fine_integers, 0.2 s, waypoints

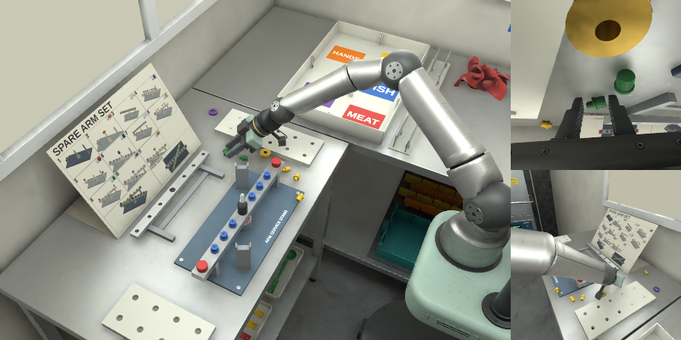R 769 -36 10, 62 35 -71, -50 87 0, 32. Camera 181 891 1089, 32 -60 -73, -88 -48 0
76941,-3646,1010,-6095,22880,2496,3184

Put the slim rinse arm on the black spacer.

77894,-5405,5010,-5963,22926,2481,7184
